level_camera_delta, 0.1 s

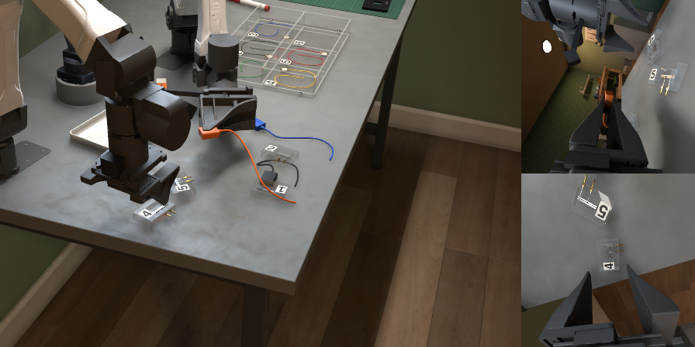R -140 692 991, 1 100 3, 89 1 -46, 60. L -58 652 1122, 13 -1 -99, -2 100 -1, 12. Camera 746, 3 55 84, 100 -5 0

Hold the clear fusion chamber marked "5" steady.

R507495510500485499497 L500500500500500500490
